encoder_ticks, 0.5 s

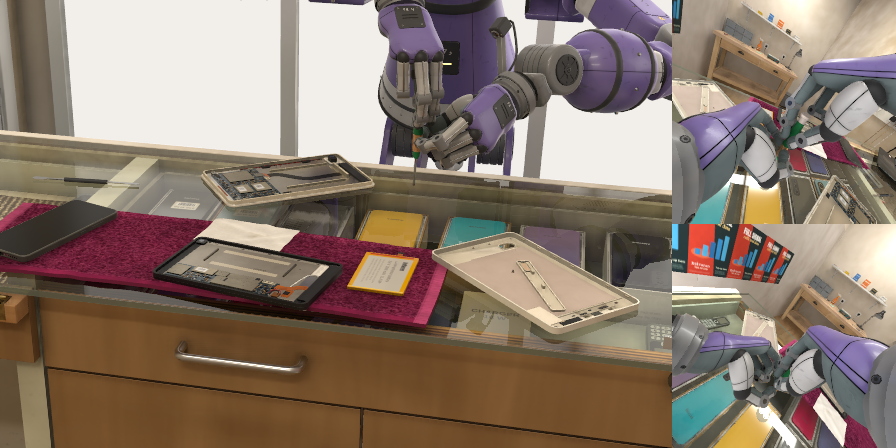R joints 123 17 -84 75 66 -64 43, 657 37 132, 10 7 -99, 93 34 12, 3, tips 15 37 125, 23 51 124, 6 58 126, -10 42 57. L joints 92 40 -65 92 59 -30 86, 657 26 93, 16 -88 -45, -98 -18 0, 1, tips 18 -37 106, 18 -62 108, 6 -44 74, -10 -40 66. Torso joints 420. Camera 1964 187 538, -90 -18 -39, -20 98 2
3445,2237,1090,2896,2803,1323,2541,3,15,37,125,23,51,124,6,58,126,-10,42,57,3092,2503,1308,3092,2716,1706,3029,1,18,-37,106,18,-62,108,6,-44,74,-10,-40,66,420

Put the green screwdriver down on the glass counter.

3445,2237,1090,2897,2803,1323,2541,0,13,45,122,23,51,124,6,51,124,-10,42,58,3091,2503,1308,3092,2715,1706,3029,0,18,-39,106,17,-62,108,6,-44,74,-10,-40,66,420
